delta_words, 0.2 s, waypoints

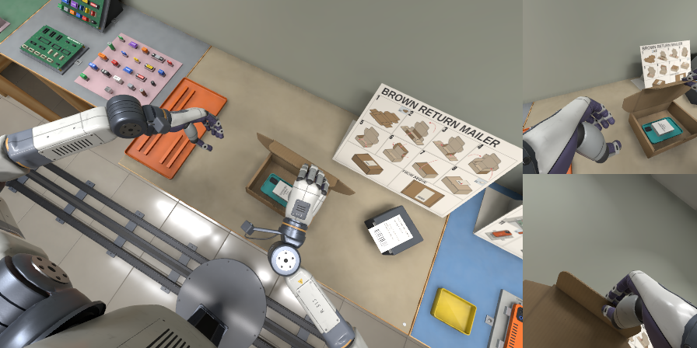R 130 600 203, 33 49 81, 16 -87 46, 0, tips 16 41 123, 22 53 126, 4 51 125, -12 49 122, -28 49 109. L -119 630 299, 47 82 -32, -56 0 -83, 31, tips 15 -24 125, 21 -69 125, 4 -70 126, -13 -71 121, -28 -73 109. Base. Camera 1645, 2 95 31, 100 -2 0

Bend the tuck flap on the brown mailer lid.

R right 2 down 18 away 2 tipaway 8 cw 1 tipright 5t503532483i497475487m501490495r501493497l502498499 L right 1 down 1 away 2 tipaway 0 open 1t500500500i500500500m500499500r500500500l500500500 B500500500
